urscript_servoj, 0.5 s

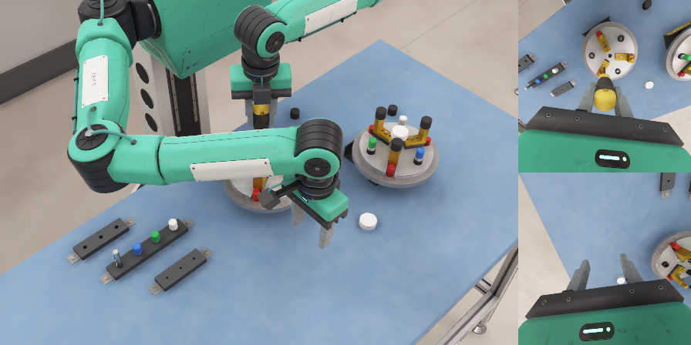R joints 92 35 -77 77 -92 104 -48, 697 -241 222, 0 0 -100, -100 0 0, 56. L joints 108 -2 -87 89 -72 93 -125, 459 -152 269, -1 1 -100, 61 79 0, 32. Torso joints 622. Base. Camera 1135 -741 1116, -50 43 -75, 66 75 0
servoj([1.5974, 0.6133, -1.3422, 1.3433, -1.6094, 1.8071, -0.8420]) # right
rq_move(126) # right
servoj([1.8831, -0.0337, -1.5135, 1.5594, -1.2527, 1.6313, -2.1903]) # left
rq_move(181) # left
set_torso([0.622])
set_base([0.000, 0.000, 0.0000])

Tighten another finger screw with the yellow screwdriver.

servoj([1.5972, 0.6144, -1.3419, 1.3461, -1.6094, 1.8069, -0.8404]) # right
servoj([1.9924, -0.0352, -1.6177, 1.5566, -1.1427, 1.5202, -1.1148]) # left
rq_move(255) # left
set_base([0.000, 0.000, -0.0003])
